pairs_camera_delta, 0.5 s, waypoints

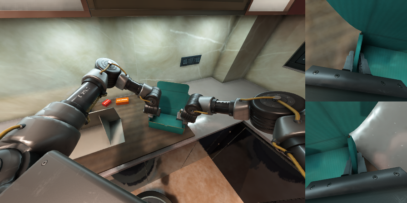R 219 130 724, 13 32 94, 97 16 -20, 9. L -1 91 762, 2 28 96, 96 26 -9, 16. Base. Head 22 42. Camera 617, 0 -75 -67

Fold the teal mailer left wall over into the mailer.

R: position x=+3 y=+7 z=+10 rotation rx=+2.3 ry=+0.4 rz=-1.1 grip=-9 | L: position x=+1 y=+11 z=+15 rotation rx=+1.0 ry=+2.1 rz=-1.2 grip=-2 | base forward=+0 left=+0 turn_left=+0.0
